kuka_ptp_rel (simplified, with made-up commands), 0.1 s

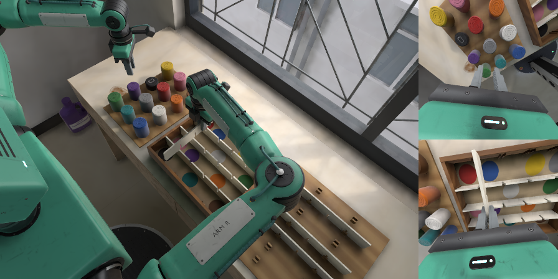R joints 96 6 -98 84 97 -84 74, 573 82 126, 0 0 -100, 5 -100 0, 5. L joints 130 66 -123 113 106 -88 -3, 504 378 228, 0 -1 -100, -71 -71 1, 25. Torso joints 566. Base. Camera 191 -337 935, 38 38 -85, 73 -68 2

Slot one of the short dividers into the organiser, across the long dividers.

R: PTP_REL {A1 -0.60, A2 -0.85, A3 -0.24, A4 -1.13, A5 -0.47, A6 0.36, A7 0.54}
R: GRIP(0.0)
